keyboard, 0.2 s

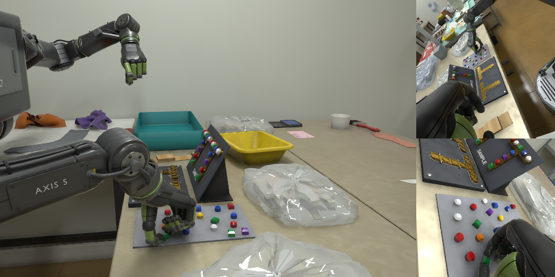R -80 337 590, 0 100 0, 57 0 82, 3, tips 17 33 107, 19 58 109, 6 43 74, -10 40 66, -21 39 59. L -258 100 1159, 0 100 0, -32 0 95, 17, tips 17 -25 106, 17 -70 108, 6 -44 74, -10 -40 66, -21 -39 59. Base. Camera 1098, 0 23 97, 100 0 0

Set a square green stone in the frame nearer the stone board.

R> x1 thumb 1 2 0 index 0 -2 0 middle 0 0 -3 ring 0 1 -2 little 0 0 -2
